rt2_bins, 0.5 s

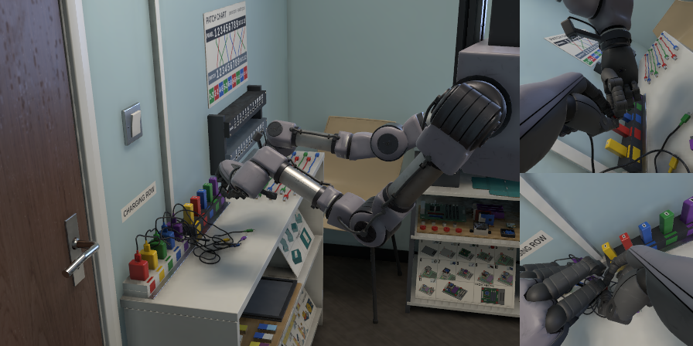R 703 61 131, -17 85 -51, 92 -5 -39, 0, tips 15 35 108, 22 55 110, 5 45 63, -12 43 56, -28 40 51. L 706 65 154, 62 -19 -76, -44 72 -54, 7, tips 20 -35 126, 21 -50 121, 5 -66 125, -11 -33 67, -26 -32 61. Base. Camera -266 1367 785, 52 -78 -34, -84 -55 -3

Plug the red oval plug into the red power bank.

0 128 128 128 128 128 128 255 128 128 128 128 128 128 128 128 128 128 128 128 128 128 128 128 128 127 128 128 128 255 130 117 118 128 128 128 128 128 128 128 128 128 128 128 128 128 128 128
